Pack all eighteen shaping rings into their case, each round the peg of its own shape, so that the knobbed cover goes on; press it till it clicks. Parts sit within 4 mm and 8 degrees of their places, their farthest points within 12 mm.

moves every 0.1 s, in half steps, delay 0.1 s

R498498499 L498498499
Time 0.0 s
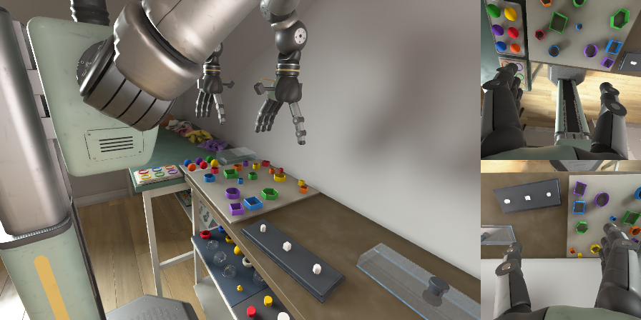C521 R528535399499600500442500582126t500425645i523574647m500574647r477574647e523446326 L474536454500600500558500419126t500576645i523426647m500426647r477426647e411446493

R498494499 L498496499
R498486499e501488502 L498486499e502488501
R496474499e501474502 L498472499e504474501
R497460497e501462502 L497460497e502462501
R497450497e499458502 L497452497e501458498
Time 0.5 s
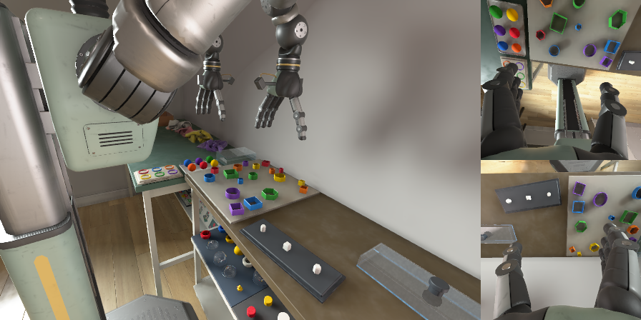C521 R528531399499600500442500582126t500425645i523574647m500574647r477574647e523443326 L474531454500600500558500419126t500576645i523426647m500426647r477426647e411443493

R498448499e499456504 L498448499e499456498
R498454499e501458504 L498454499e502458499
R498456499e501458504 L498456499e502460501
R498456499e501458504 L498456499e502460501
R498456499e501458504 L498456499e502458501
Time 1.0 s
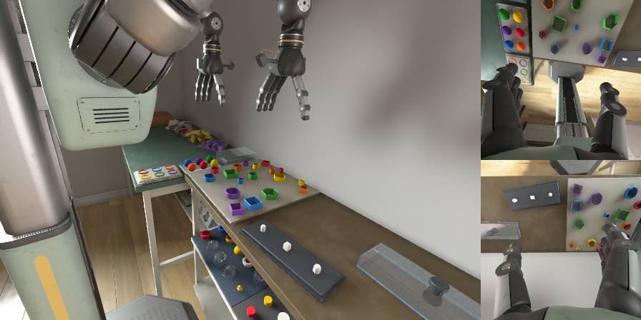C521 R528518399499600500442500582126t500425645i523574647m500574647r477574647e522431326 L474519454500600500558500419126t500576645i523426647m500426647r477426647e411432493

R498458499e501458502 L496458499e502458501
R498460499e501460502 L496460499e504460501
R498460499e503462505 L499460498e504462501
R498458499e501462502 L499458498e504460499
R498458499e501460502 L498460499e502460499
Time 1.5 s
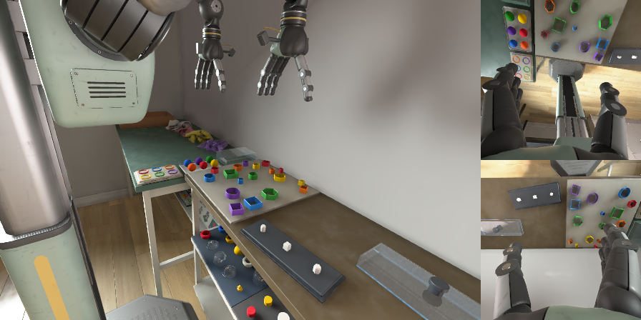C521 R528508399499600500442500582126t500425645i523574647m500574647r477574647e522420326 L474509454500600500558500419126t500576645i523426647m500426647r477426647e411420493

R497460497e501460502 L496460499e502462501
R496460499e501460502 L496460499e504462501
R496466499e505464506 L496466499e506464502
R498478499e507472506 L498478499e508470502
R498490499
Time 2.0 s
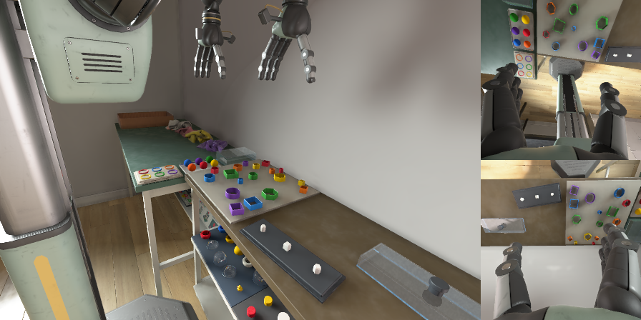C521 R528497399499600500442500582126t500425645i523574647m500574647r477574647e522409326 L474498454500600500558500419126t500576645i523426647m500426647r477426647e411410493

hold
hold
hold
hold
hold
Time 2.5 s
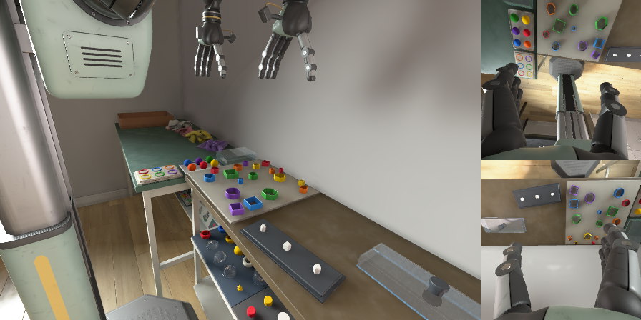C521 R529497399499600500442500582126t500425645i523574647m500574647r477574647e523408326 L474497454500600500558500419126t500576645i523426647m500426647r477426647e411408493

B500500506
B499500517
B499500530
B498499541
B498499552
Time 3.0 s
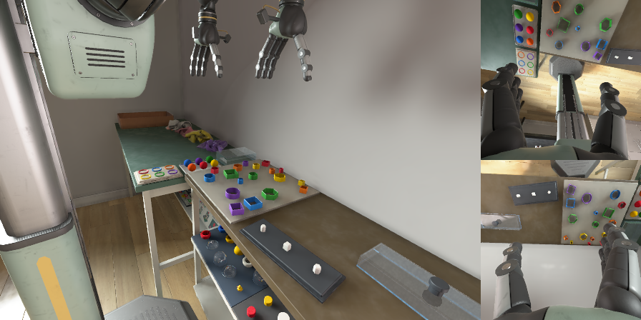C521 R527497406499600500437499578126t500425645i523574647m500574647r477574647e525408331 L469497457500600500563500423126t500576645i523426647m500426647r477426647e405408493

B497500561
B497500568
L496498500 B497499572
B497499577
B497499576
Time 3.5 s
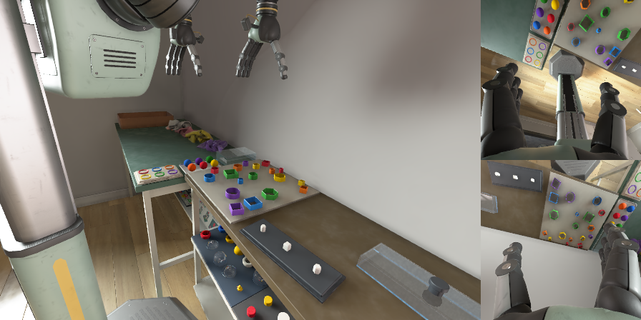C521 R515497430499600499422500562126t500425645i523574647m500574647r477574647e530407358 L448497467500600500579500438126t500576645i523426647m500426647r477426647e377408487

B496499575
B496499573
B497499569
B498499561
B498500553
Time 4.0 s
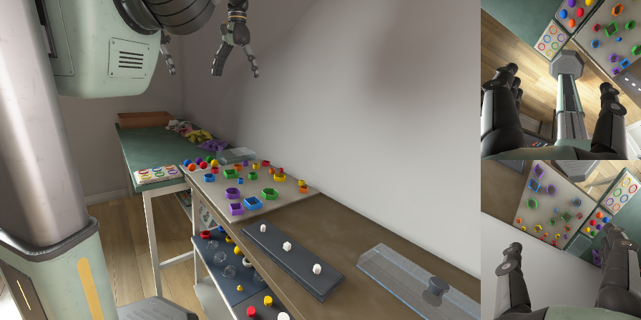C521 R492497457500600499407500536126t500425645i523574647m500574647r477574647e529407390 L417497472500600500593500464126t500576645i523426647m500426647r477426647e345408472

B498500542
B499500531
B499500519
R502498496
hold
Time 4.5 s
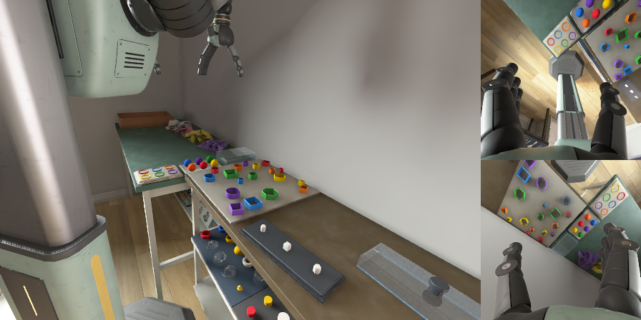C521 R481497466500600499403500524126t500425645i523574647m500574647r477574647e524407407 L404497472500600500597500476126t500576645i523426647m500426647r477426647e331408461

hold
L501498497
hold
hold
hold
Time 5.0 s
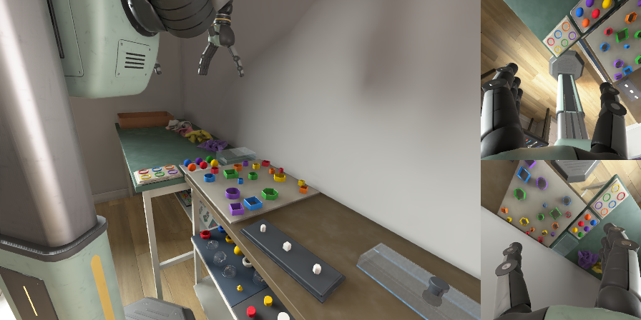C521 R481497466499600499403500524126t500425645i523574647m500574647r477574647e525407406 L405497472500600500597500476126t500576645i523426647m500426647r477426647e331408461

Ri500506498r500506498
Ri500516492r500516492
Ri500516491r500516491
Ri500522485r500522485
Ri500516489r500516489
Ri500512491r500512491
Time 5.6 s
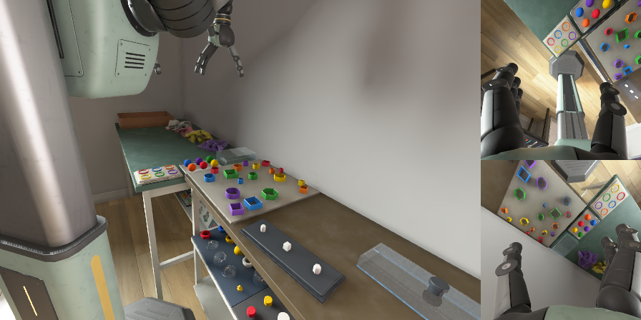C521 R481497466499600499403500524126t500425645i523591638m500574647r477591638e525407406 L405497472500600500597500476126t500576645i523426647m500426647r477426647e331408461

hold
Ri500501499r500501499
R502502496500504500500t500502500m500498500
R510512493500518500500t500506500m500495500
R518526491501530502500t500509500m500492500
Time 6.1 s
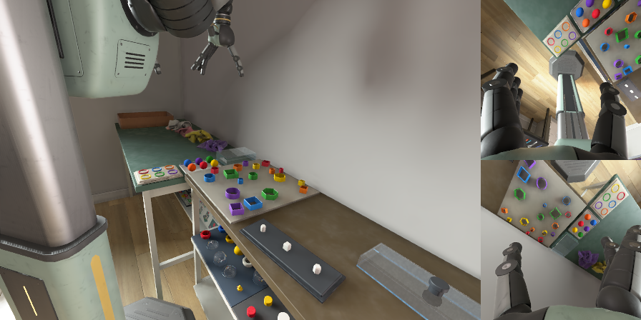C521 R481497466499600499403500525126t500425645i523601631m500573647r477601631e525408406 L404497472500600500597500476126t500576645i523426647m500426647r477426647e331408461

R521546489501536502500t500510500m500490500
R521564489501538502500t500510500m500490500
R521580489501538502500t500508500m500489500e526540514
R520590490502538499500t500507499m500489499
R517594489502538499500t500506499m500489499e531562523
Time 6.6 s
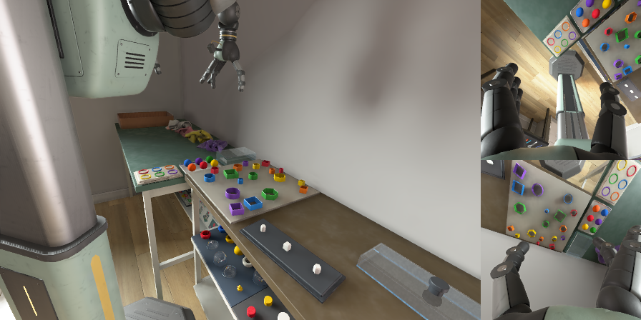C521 R487511463498600500416499555103t500438646i523601631m500559647r477601631e532416407 L405497472500600500597500476126t500576645i523426647m500426647r477426647e331408461

R514596489503536501500t500506500m500490500e534576523
R515594490503536501500t500507500m500489500e530574521
R516594492503536501500t500508500m500489500e529578519
R515594490503536501500t500509500m500488500
R515598490501538502500t500509500m500488500e520578513
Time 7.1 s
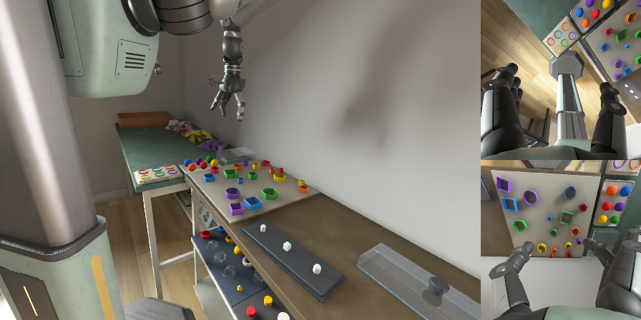C521 R491535461499600501438498578081t500446645i523601631m500544646r477601631e540435413 L405497472500600500597500476126t500576645i523426647m500426647r477426647e331408461

R513596491503538501500t500509500m500488500e518580510
R515594490503536501500t500509500m500489500e517584504
R515594490503536501500t500509500m500495500e513582501
R517594489503538501500t500509500m500495500e507566503
R517594489503538501500t500510500
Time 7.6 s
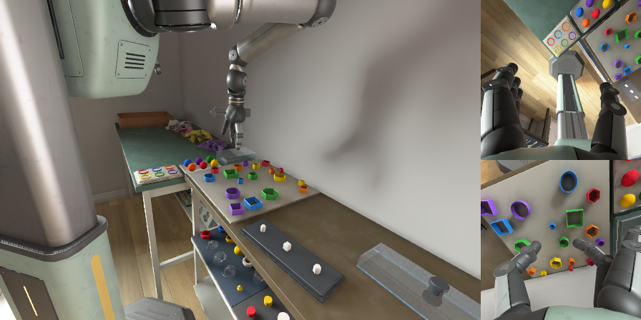C521 R496565459499600503472497596050t500459645i523601631m500527646r477601631e545457415 L405497472500600500597500476126t500576645i523426647m500426647r477426647e331408461

R520590490502536499500t500511499m500498500
R521578489502536499500t500501500m500498500
R520560490503536501500t500508498i500500499m500487496r500500499e505554485
R517540489503536501500t500502500i500502498m500500501r500502498e507544481
R512524490502534499500t500505500m500503501
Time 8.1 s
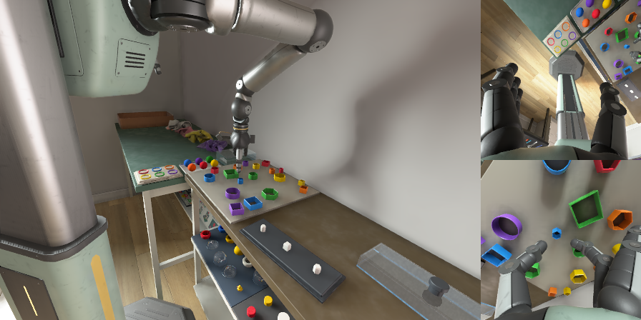C521 R502587457500600504507496600036t500468645i523600631m500521646r477600631e546471414 L405497472500600500597500476126t500576645i523426647m500426647r477426647e331408461

R504510495502520499500t500502500m500502501
Rt500503500i500504496m500503500
R498498501r500504497
hold
R499498498i500503498r500502498
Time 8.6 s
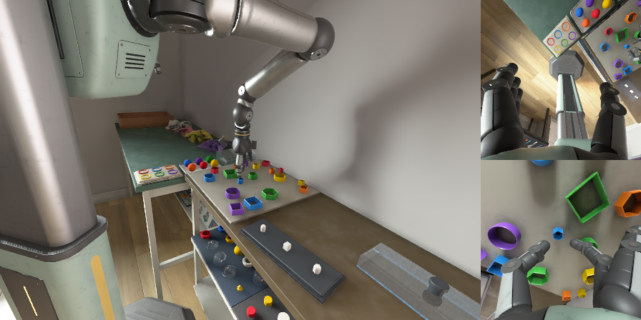C521 R504591456501600505523495597032t500473645i523600631m500522646r477600631e546475412 L405497472500600500597500476126t500576645i523426647m500426647r477426647e331408461

hold
hold
hold
hold
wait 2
R496496498
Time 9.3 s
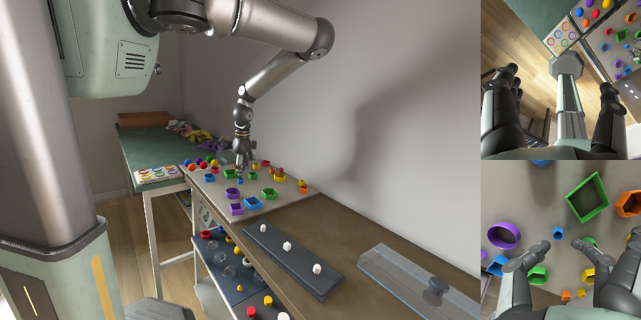C521 R504591456501600505523495597033t500474645i523603629m500524646r477603629e546475412 L405497472500600500597500476126t500576645i523426647m500426647r477426647e331408461

hold
hold
R499502498
R497516495
R496532493501502502500
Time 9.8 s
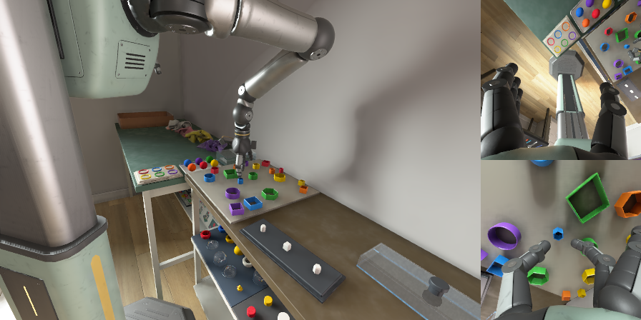C521 R504591456501600505523495597033t500474645i523603629m500524646r477603629e546475412 L405497472500600500597500476126t500576645i523426647m500426647r477426647e331408461

R496536493
R498530497
R499522498
R499518498
R499510498
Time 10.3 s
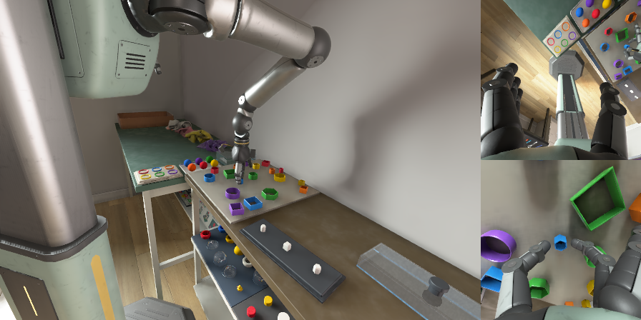C521 R503599455501600505523495597033t500474645i523603629m500524646r477603629e545480413 L405497472500600500597500476126t500576645i523426647m500426647r477426647e331408461

hold
R497500499
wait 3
Rt500503500m500497500
Rt500506500m500493500
Rt500509500
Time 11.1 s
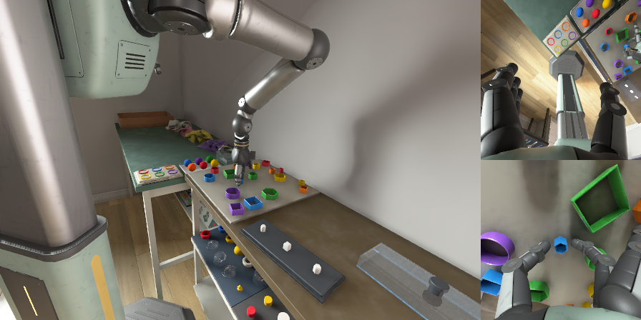C521 R503601455501600505523495597032t500474645i523603629m500524646r477603629e545481413 L405497472500600500597500476126t500576645i523426647m500426647r477426647e331408461

Rt500504500
Rt500504500m500495500
Rt500501500m500499500
Rt500504499i500498502m500494498r500498502
Rt500507498i500494505m500490496r500494505
Rt500508497m500488495
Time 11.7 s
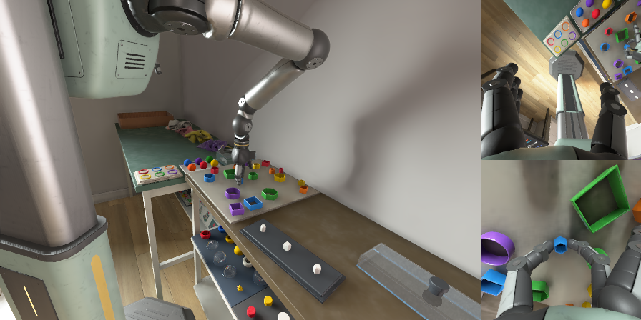C521 R503601455501600505523495597018t500481645i523602629m500517647r477603629e545481413 L405497472500600500597500476126t500576645i523426647m500426647r477426647e331408461

Ri500494505r500494505
R499488498t500508497i500494505m500488496r500494505
R499470498i500494505r500494505
R508456490502496499500i500493505r500493505e510474486
R524452475501488497500e523466466
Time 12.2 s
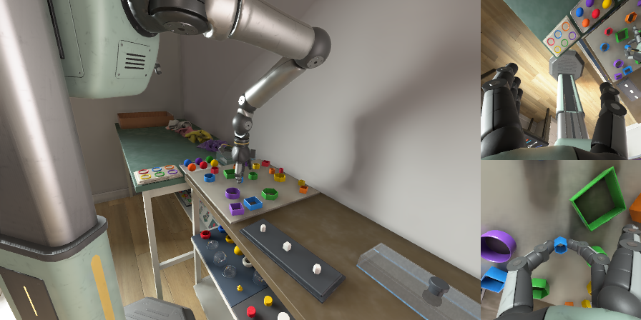C521 R503598455501600505523495597016t500482644i523594637m500515646r477594637e545479413 L405497472500600500597500476126t500576645i523426647m500426647r477426647e331408461

R543460453499482498500e531468442
R561472432498480501500i500497502r500497502e539482406
R569482419500480500500e538494382
R572490413500480500500
R566494411500480500500
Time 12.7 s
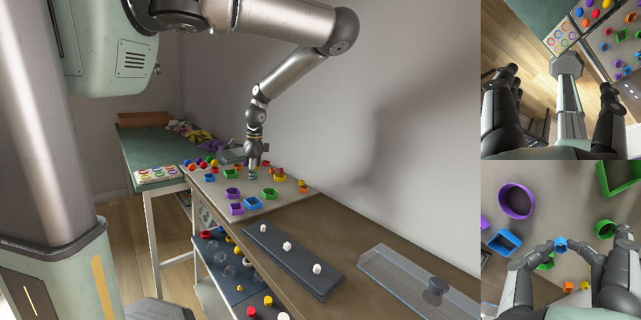C521 R516589441500600506508494600016t500482644i523588641m500515646r477588641e554473392 L405497472500600500597500476126t500576645i523426647m500426647r477426647e331408461

R561496410499480498500
R557498408499480498500
R554498403497478499500
R550498401499480498500
R544498400500480500500
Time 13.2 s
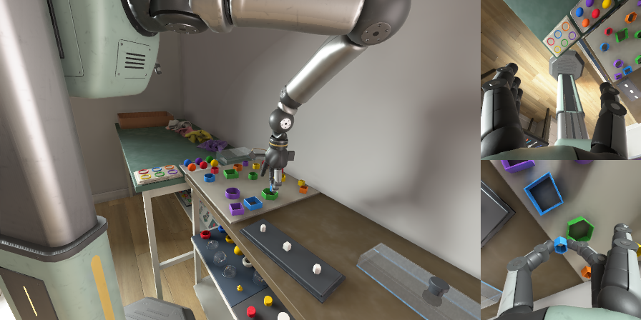C521 R532588417499600505489495599016t500482644i523587642m500515646r477587641e556471359 L405497472500600500597500476126t500576645i523426647m500426647r477426647e331408461

R541498397500480500500
R535498396499480498500
R529498395499480498500
R526498393498480501500
R521498389498478501500
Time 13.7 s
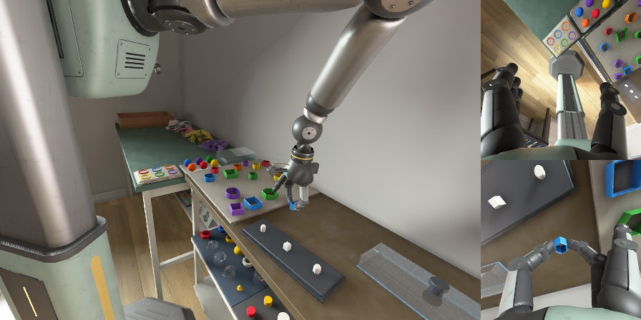C521 R543588389498600505471494595016t500482644i523587642m500515646r477587641e546466330 L405497472500600500597500476126t500576645i523426647m500426647r477426647e331408461

R516498392500478500500
R512498390500480500500e452470441
R507496390499480498500e451472446
R503494398499480498500e454472456
R500494412500480500500e466472470
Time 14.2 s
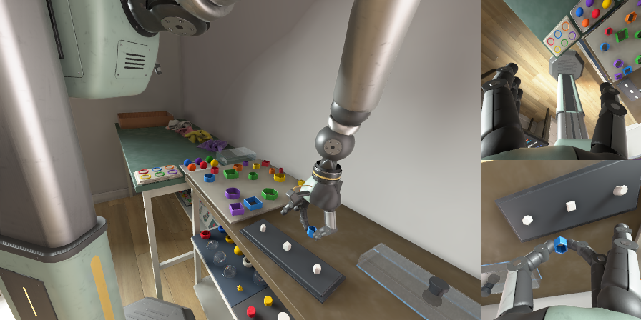C521 R547588363497600505455494589016t500482644i523587642m500515646r477587641e533457313 L405497472500600500597500476126t500576645i523426647m500426647r477426647e331408461

R496500436500480500500
R498506461500480500500
R498508482500484500500
R499504491
hold
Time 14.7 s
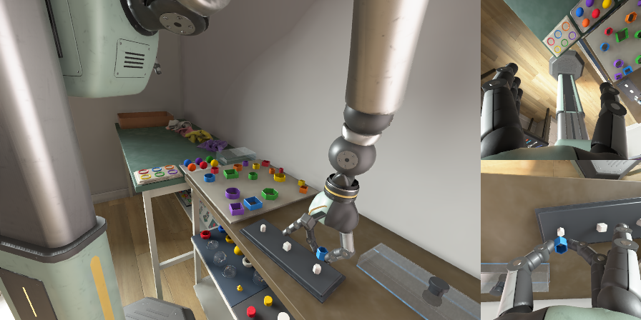C521 R548589345496600504439494579016t500482644i523587642m500515646r477587641e529452309 L405497472500600500597500476126t500576645i523426647m500426647r477426647e331408461

hold
R496498498
hold
hold
hold
